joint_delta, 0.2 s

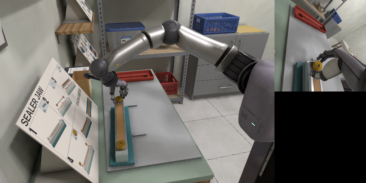R joints 120 36 38 74 110 102 -23, 496 -317 86, 1 1 -100, -73 -69 -1, 36, tips 13 15 104, 20 64 105, 5 64 105, -8 34 55. Torso joints 707. Base. Camera 525 413 544, -13 -85 -51, -99 16 -1

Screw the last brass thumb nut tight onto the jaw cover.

R590564472705311382288500t500500500i500500500m500501500r500500499 B500500500
